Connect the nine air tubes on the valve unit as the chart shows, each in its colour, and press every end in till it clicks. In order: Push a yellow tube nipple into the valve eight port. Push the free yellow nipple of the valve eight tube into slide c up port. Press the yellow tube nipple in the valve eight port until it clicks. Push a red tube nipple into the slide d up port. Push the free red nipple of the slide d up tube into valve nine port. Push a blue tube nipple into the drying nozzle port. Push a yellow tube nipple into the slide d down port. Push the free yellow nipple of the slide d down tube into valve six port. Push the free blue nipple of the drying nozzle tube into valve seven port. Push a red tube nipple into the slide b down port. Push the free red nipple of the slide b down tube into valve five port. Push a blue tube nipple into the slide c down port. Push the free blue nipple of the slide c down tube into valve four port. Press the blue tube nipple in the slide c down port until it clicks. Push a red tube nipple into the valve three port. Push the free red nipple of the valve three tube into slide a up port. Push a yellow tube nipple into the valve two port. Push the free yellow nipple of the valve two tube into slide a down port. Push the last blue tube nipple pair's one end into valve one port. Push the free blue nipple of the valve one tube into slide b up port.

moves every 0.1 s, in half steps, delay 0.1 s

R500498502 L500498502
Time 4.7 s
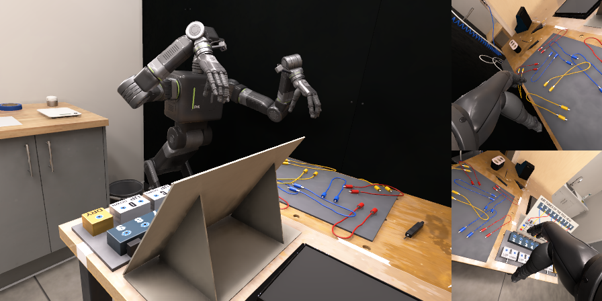C519 R495532491500600500564500423096t515488623i521606624m504606625r487607622l472604602e421536504 L587548541500600500436500577096t515512623i521394624m504394625r487393622l472396602e575559610

hold
Li501500500r500511501l500502501
Li502500500m501500500r500542494l502524507
Li502500500m502500500r502563467l506554496
Lr503550448l507560468
Ll505537455
Ll501510465
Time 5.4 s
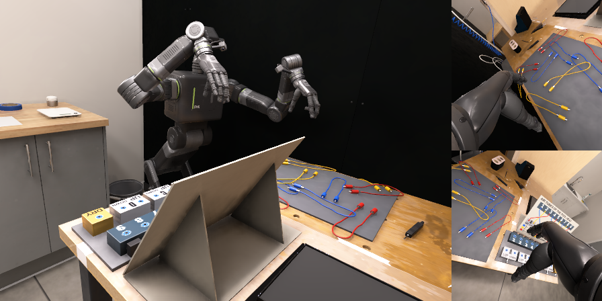C519 R495532491500600500564500423096t515488623i521606624m504606625r487607622l472604602e421536504 L587548541500600500436500577096t515512623i523395624m506394625r489457590l477451597e575559610

Ll500500486
Lr500499495l500499494
hold
Ri501500500r500489501l500498501 Lr500500498
Ri502500500m501500500r500458494l502476507 Lr500500499
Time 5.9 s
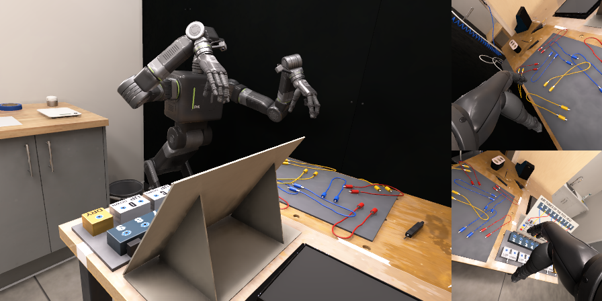C519 R495532491500600500564500423096t515488623i521606624m504606625r487607622l472604602e421536504 L587548541500600500436500577096t515512623i523394624m506394625r490460567l478461560e575559610

Ri502500500m502500500r502437467l506446496
Rr503450448l507440468
Rl505463455
Rl501490465
Rl500500486
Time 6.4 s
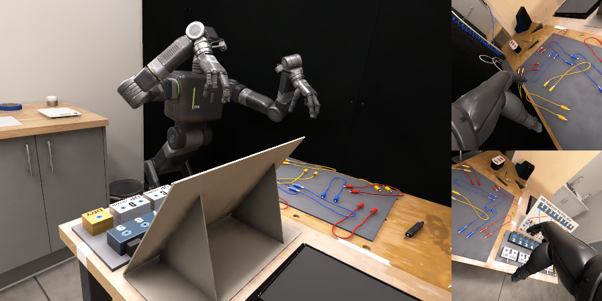C519 R495532491500600500564500423096t515488623i523606624m506606625r490539574l479538576e421536504 L587548541500600500436500577096t515512623i523394624m506394625r490460566l479461560e575559610

Rr500501495l500501494
R500498504
R502500506502500498500
R508502512506500494500
R512506516510500492500e494502500
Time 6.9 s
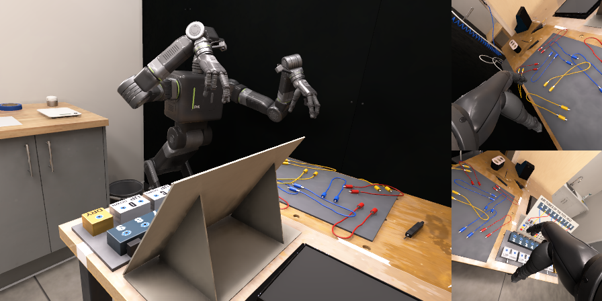C519 R495532491501600501564500423096t515488623i523606624m506606625r490540566l479539560e421536504 L587548541500600500436500577096t515512623i523394624m506394625r490460566l479461560e575559610

R518510524514498488500e488502500
R522512530520500484500e486506500
R526516536528500482500e486508500
R529516544534502480500e484510500
R531514552540502478500e478508502
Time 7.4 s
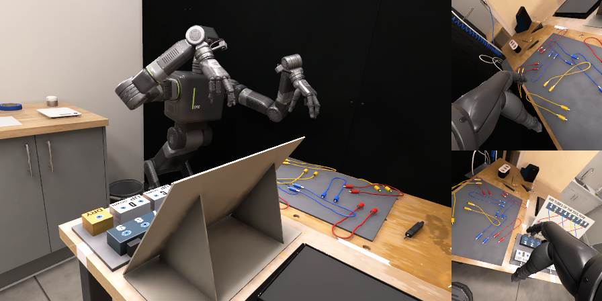C519 R500536497512598516564504423096t515488623i523606624m506606625r490540566l479539560e418538504 L587548541500600500436500577096t515512623i523394624m506394625r490460566l479461560e575559610

R531512560548504475500e478512502
R531506566556508473500e476514502
R529504570566510475500e474516502
R527494572574514477500e472512504
R523482572584518479500e466510506
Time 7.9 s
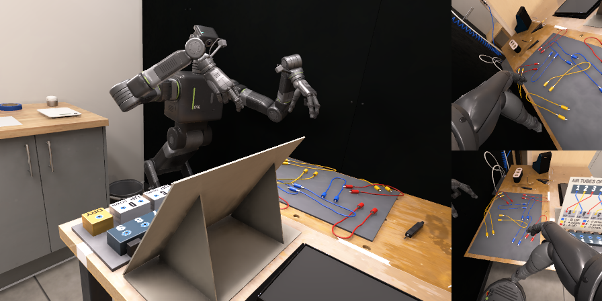C519 R509538514533577554563525427096t515488623i523606624m506606625r490540566l479539560e413540504 L587548541500600500436500577096t515512623i523394624m506394625r490460566l479461560e575559610

R519474568594520483500e466514506
R517462556602524487500e468516506
R516450542612528493500e470514506
R516438526622530497500e468508508
R516426508628532503500e470500508
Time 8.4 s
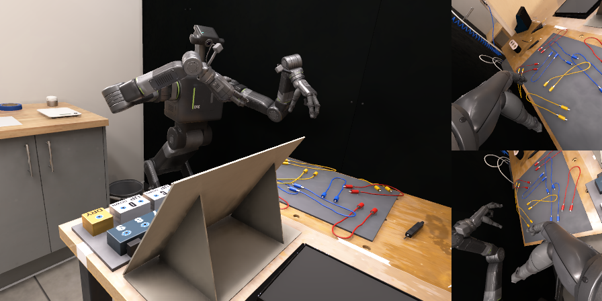C519 R515528530554509583557569455096t515488623i523606624m506606625r490540566l479539560e404543506 L587548541500600500436500577096t515512623i523394624m506394625r490460566l479461560e575559610

R516416490634530504500e478498506
R514410468636528506500e480492506
R509412448638526506500e482488506 L500498504
R503416430640522504500e482486506
R497436416640520504500
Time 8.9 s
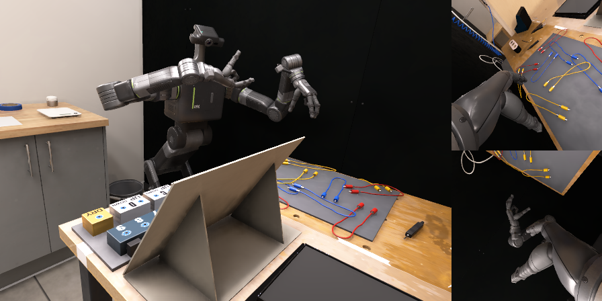C519 R520505522573438529552577536096t515488623i523606624m506606625r490540566l479539560e398542508 L587548541500600500436500577096t515512623i523394624m506394625r490460566l479461560e575559610

R493454408638518502500
R489480404638518502500
R485504406638518502500
R481526412636518502500
R477548422636518500500
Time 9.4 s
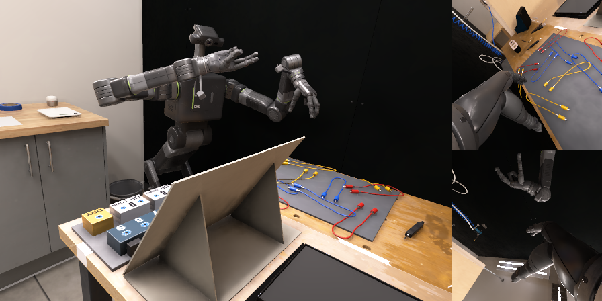C519 R518497495572461443561498579096t515488623i523606624m506606625r490540566l479539560e394539509 L587548541500600500436500577096t515512623i523394624m506394625r490460566l479461560e575559610

R475568436634520500500
R471580452626522503500
R468586468620524503500
R464586484612526505500
R458584498600526509500
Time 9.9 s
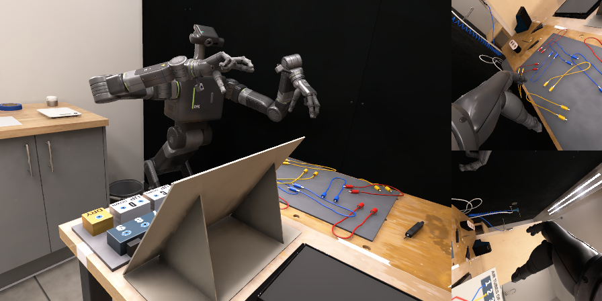C519 R510518479559542432571433520096t515488623i523606624m506606625r490540566l479539560e390537511 L586548541500600500436500577096t515512623i523394624m506394625r490460566l479461560e575559610

R452578511586526513500
R448570521576524515500
R448562529568520517500
R448552535558516519500
R448544539550512521500
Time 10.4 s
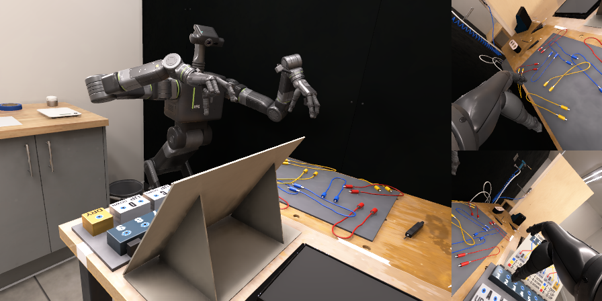C519 R497540483542587472574450456096t515488623i523606624m506606625r490540566l479539560e385537513 L586548541500600500436500577096t515512623i523394624m506394625r490460566l479461560e575559610

R452538543544508521500
R454532543538506520500
R460524540532504518500
R464518538528502516500
R472512534524502512500
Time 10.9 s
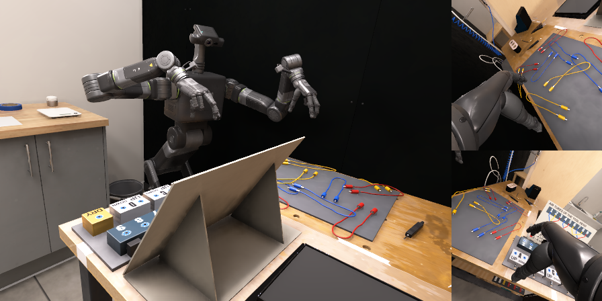C519 R485551494525597505576484437096t515488623i523606624m506606625r490540566l479539560e381537516 L586548541500600500436500577096t515512623i523394624m506394625r490460566l479461560e575559610

R476508528518502510500
R484504520512500508500
R490502514508498506500
R496500508
hold
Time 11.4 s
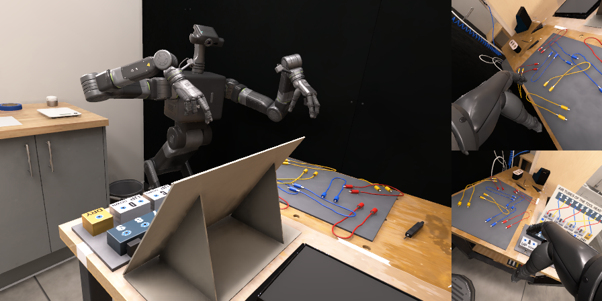C519 R479553500517597519576499435096t515488623i523606624m506606625r490540566l479539560e380537517 L586548541500600500436500577096t515512623i523394624m506394625r490460566l479461560e575559610

hold
hold
hold
R500496504
R500494506
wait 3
B501497502
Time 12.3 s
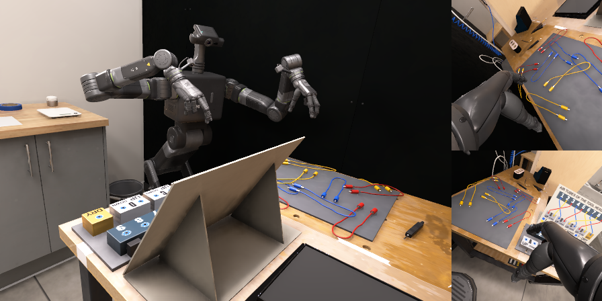C519 R479553501517597520576500435096t515488623i523606624m506606625r490540566l479539560e380537517 L586548541500600500436500577096t515512623i523394624m506394625r490460566l479461560e575559610

B504490508
B508479517
B512468525
B515459532
B519451537
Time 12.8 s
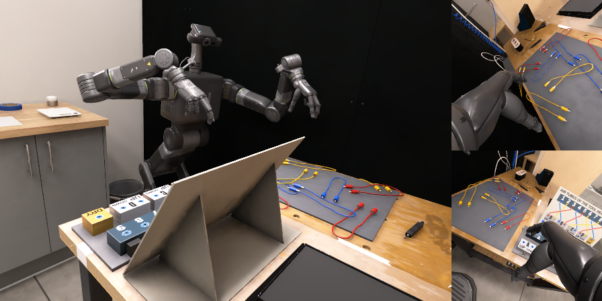C519 R481553494515597520580500440096t515488623i523606624m506606625r490540566l479539560e380537506 L586548540500600500432500573096t515512623i523394624m506394625r490460566l479461560e572559608

R498500498 B521445543
B523441546
B524439549
B525439548
B524440547
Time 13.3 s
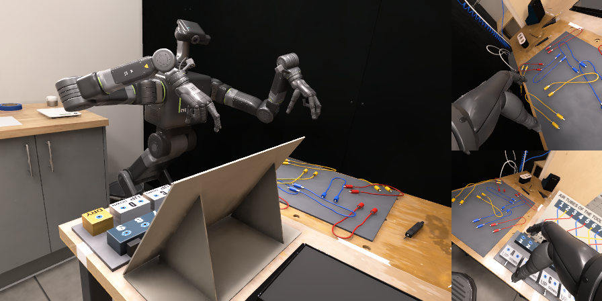C519 R487553469512597523588500453096t515488623i523606624m506606625r490540566l479539560e386537468 L584548532500600500421500562096t515512623i523394624m506394625r490460566l479461560e560559598

B522444544
B520449540
B517456534
B513465527
B509476519
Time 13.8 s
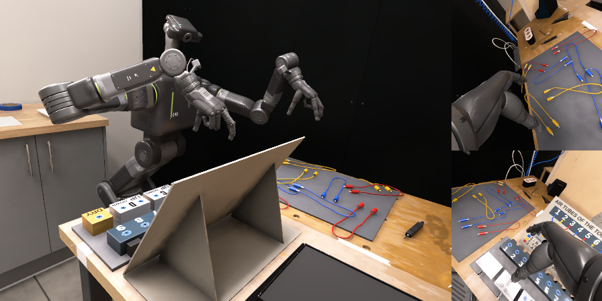C519 R497553448509597525594500466096t515488623i523606624m506606625r490540566l479539560e398537431 L584548524500600500413500550096t515512623i523394624m506394625r490460566l479461560e550559586

B505486511
hold
hold
hold
hold
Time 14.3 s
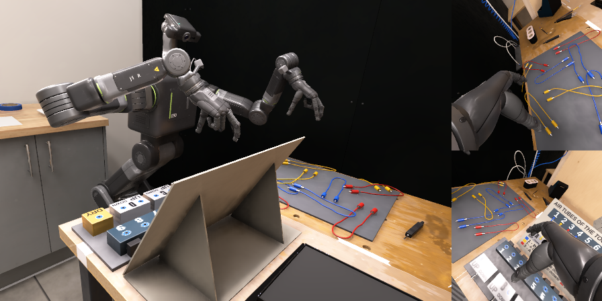C519 R499553446508597524595500469096t515488623i523606624m506606625r490540566l479539560e402537423 L584548524500600500412500547096t515512623i523394624m506394625r490460566l479461560e548559584

hold
hold
hold
hold
L480498532498500500500t500498501i500505501m500502500e508496542
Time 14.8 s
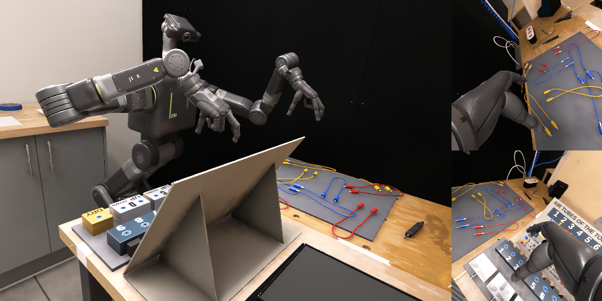C519 R499553445508597525595500469096t515488623i523606624m506606625r490540566l479539560e401537423 L584548523500600500412500547096t515512623i523394624m506394625r490460566l479461560e547559583

L461498556496500502500t500493501i500511501m500508500e517490584
L451498573496500502500t500489501i500514501m500512500e515486604
L451500571496500502500t500488501i501512500m500512500e507488594
L459498560t500488500i501511500m500512500e503490576
L467500546498500504500t500488500i500511500m500512500e501492558
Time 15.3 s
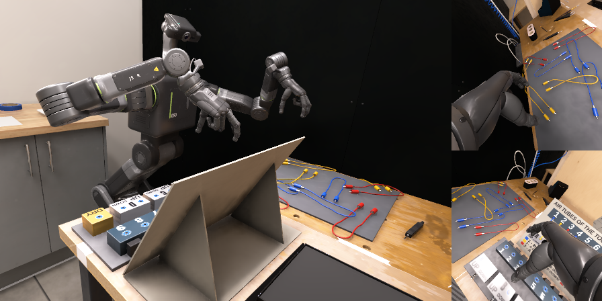C519 R499553446508597525595500469096t515488623i523606624m506606625r490540566l479539560e401537423 L574548537500600498412501547075t515500625i524411626m506407625r490460566l479461560e550557601

L482498526t500488500i500511500m500512500
Lt500488500i500512500m500512500
Lt500489500i500512500m500512500
L498498502t500491500i500506500m500511500
Lt500492500i500504500m500505500
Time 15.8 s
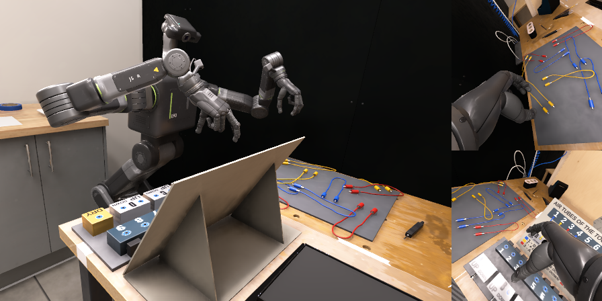C519 R499553445508597525595500469096t515488623i523606624m506606625r490540566l479539560e401537423 L571548541498600497412500547038t515481625i524430626m506427625r490460566l479461560e550556609

R498498502 Lt500497500m500503500
Lt500501500
L504504498500502498500t500500499
L522522486t500498500e498496516
L542544474502504500500t500497500e498488524
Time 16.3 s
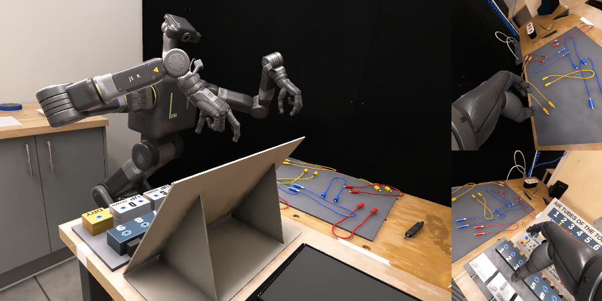C519 R499553445508597525595500469096t515488623i523606624m506606625r490540566l479539560e401537423 L572549540499600497412500548031t515477624i524432626m506431625r490460566l479461560e550556609

L558560465502504500500e498496514
L564570459500506498500e498514494
L565576455500506498500
L562578459500504498500
L554584465502504498500
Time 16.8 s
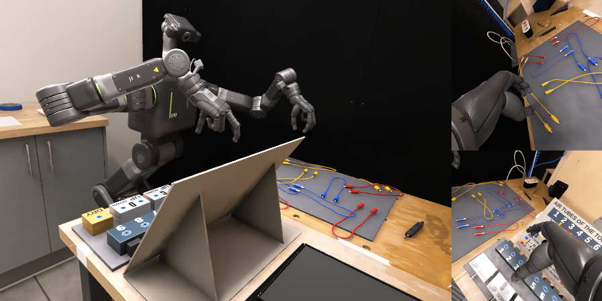C519 R499553445508597525595500469096t515488623i523606624m506606625r490540566l479539560e401537423 L587565530499600499414499551028t515475624i524432626m506431625r490460566l479461560e550557609

L544586471e492544478
L534582478500502498500
L524570484500502498500
L518554490
L512540494500502498500
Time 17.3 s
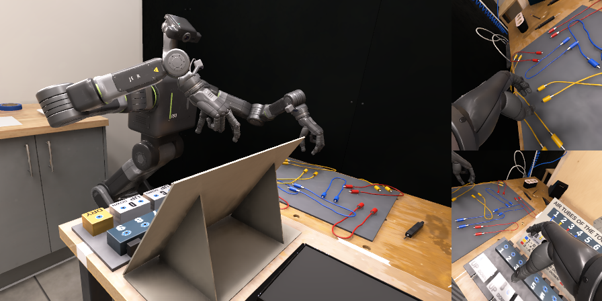C519 R499553445508597525595500469096t515488623i523606624m506606625r490540566l479539560e401537423 L597585524499600500415499553028t515475624i524432626m506431625r490460566l479461560e548566604

L506522498
hold
hold
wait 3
L498496504
hold
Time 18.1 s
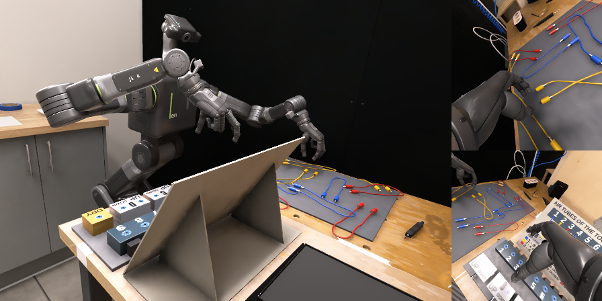C519 R499553445508597525595500469096t515488623i523606624m506606625r490540566l479539560e401537423 L598590523500600500416500554028t515475624i524432626m506431625r490460566l479461560e547569604

hold
L500496502
hold
L498498502
L494514494498502500500
L488534486498504500500
L486550482500504500500
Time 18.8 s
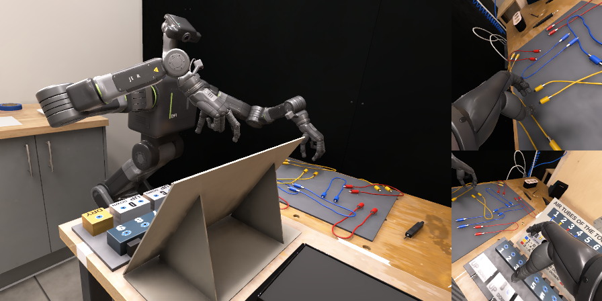C519 R499553445508597525595500469096t515488623i523606624m506606625r490540566l479539560e401537423 L597591522500600500416500555028t515475624i524432626m506431625r490460566l479461560e547569604

L488550486500504500500
L492544492
L496538498
L498524502
hold
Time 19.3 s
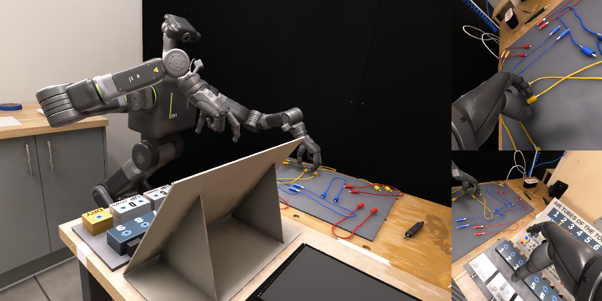C519 R499553445508597525595500469096t515488623i523606624m506606625r490540566l479539560e401537423 L595603519500600500418500557028t515475624i524432626m506431625r490460566l479461560e545575603

L500500502
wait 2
L498498502
hold
L498500502
hold
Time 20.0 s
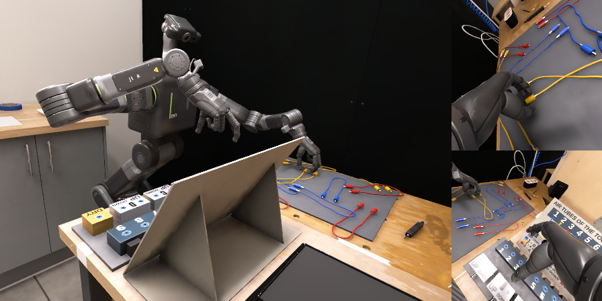C519 R499553445508597525595500469096t515488623i523606624m506606625r490540566l479539560e401537423 L595604519500600500418500557028t515475624i524432626m506431625r490460566l479461560e544576603

L500500502
L500500502
Lm501500500
L498502502
hold
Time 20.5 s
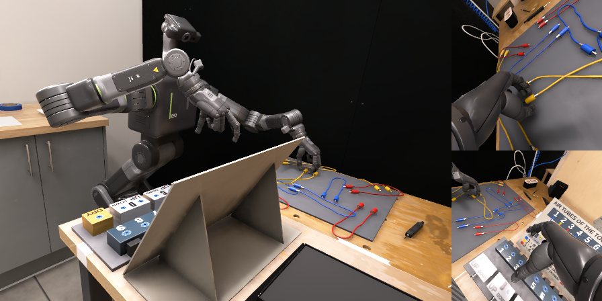C519 R499553445508597525595500469096t515488623i523606624m506606625r490540566l479539560e401537423 L595604519500600500418500557028t515475624i524432626m506432625r490460566l479461560e544576603

hold
hold
hold
Lt500496500i500505500m500504500
Lt500495500i500506500m500505500
Lt500495500i500506500m500505500
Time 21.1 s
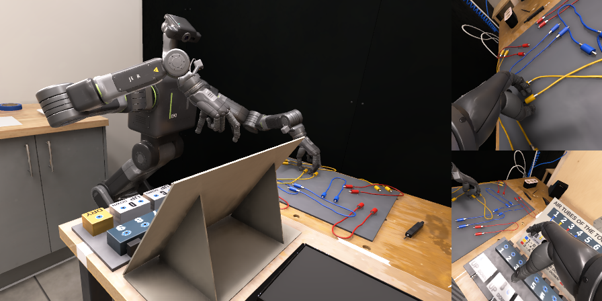C519 R499553445508597525595500469096t515488623i523606624m506606625r490540566l479539560e401537423 L595604519500600500417500556024t515473624i524434626m507434625r490460566l479461560e544576603

L498500504t500495500i500507500m500505500
Lt500496500i500507500m500505500
Lt500496500i500506499m500505500
Lt500495500m500504500
Lt500496499i499504499m499501499
